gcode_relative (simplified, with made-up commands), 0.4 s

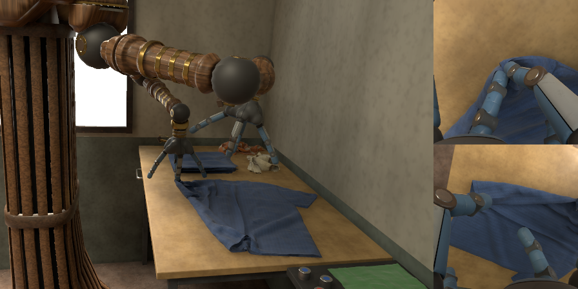R 500 -196 1118, -26 0 -97, 41 91 -11, 60, tips 0 -39 178, 146 0 157, 0 40 179, -146 0 157. L 389 251 870, 0 0 -100, 0 100 0, 0, tips 0 10 182, 121 0 175, 0 -8 183, -121 0 175. Base. Camera 141 -1437 1484, 23 94 -26, 97 -22 7

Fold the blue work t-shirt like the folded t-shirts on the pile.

T1 G91 G1 X0.0 Y0.0 Z0.0 A0.0 B0.0 C0.0 S59.9
T2 G91 G1 X1.5 Y-7.9 Z34.3 A0.0 B0.0 C0.0 S0.4
